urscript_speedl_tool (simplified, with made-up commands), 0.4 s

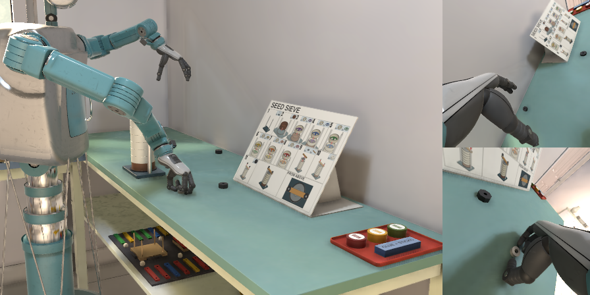R -133 518 1646, 1 100 0, 75 0 -66, 22, tips 17 21 106, 17 72 107, 6 43 74. L -195 174 2119, 0 100 0, -100 0 2, 96, tips 15 12 123, 24 -106 124, 7 -106 125. Base. Camera 1273, 0 21 98, 100 0 0

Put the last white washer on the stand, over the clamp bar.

right: speedl(in_tool([0.000, 0.001, -0.003, 0.00, 0.00, 0.00]), a=5)
right: rq_move(220)
right: set_thumb([0.001, 0.009, 0.000])
right: set_index([0.003, -0.016, -0.001])
right: set_middle([0.000, 0.000, 0.000])
left: speedl(in_tool([0.000, 0.000, 0.000, 0.00, 0.00, 0.00]), a=5)
left: rq_move(0)
left: set_thumb([0.000, 0.000, 0.000])
left: set_index([0.000, 0.000, 0.000])
left: set_middle([0.000, 0.000, 0.000])
set_base([0.000, 0.000, 0.000])
